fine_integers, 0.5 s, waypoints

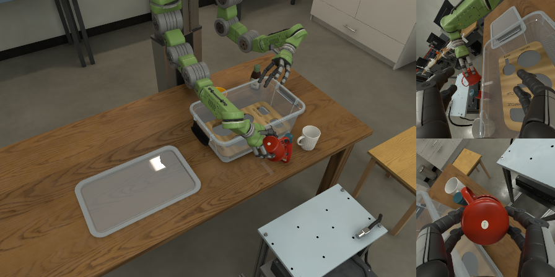R 745 -220 919, 32 59 -74, 51 -76 -39, 66, tips 19 -42 146, 18 40 146, -18 39 146, -18 -41 146. L 563 -21 1045, 20 -86 -47, -75 17 -64, 112, tips 18 64 146, 18 -64 147, -18 -64 147, -18 64 146. Base. Camera 1259 -1037 1939, -51 47 -72, 68 73 0
74503,-21975,91916,-24486,-5698,-6409,6558,1867,-4158,14621,1842,4001,14644,-1842,3910,14616,-1842,-4053,14628,56272,-2120,104470,11879,-21757,14433,11222,1798,6430,14646,1843,-6392,14660,-1842,-6416,14673,-1842,6399,14649,0,0,0

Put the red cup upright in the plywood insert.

69264,-15330,101019,-19584,-3486,-9061,5114,1831,-2532,14348,1842,1465,14076,-1842,1613,14208,-1842,-1622,14147,58010,3196,107479,10175,-15625,15132,11231,1802,6421,14651,1842,-6427,14652,-1842,-6452,14664,-1842,6436,14640,13,-14,1
